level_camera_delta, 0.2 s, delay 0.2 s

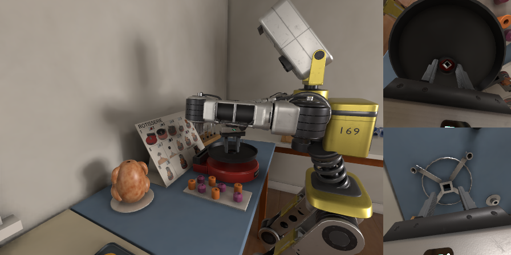R 279 371 1182, 0 100 0, -21 0 -98, 52. L 184 323 824, 0 100 1, -100 0 -9, 44. Base. Camera 435, -1 24 97, 100 3 0

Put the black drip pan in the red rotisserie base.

R500500500 L500529500500500500491 B500500500
